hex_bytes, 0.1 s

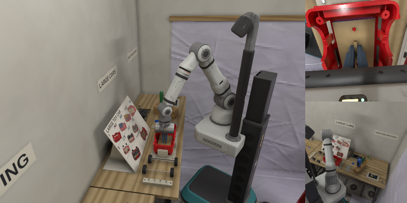R 58 810 1061, 0 100 0, -99 0 17, 5. Camera 867, -1 45 89, 100 2 0

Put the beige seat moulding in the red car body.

8017FC7FE800800800D1D
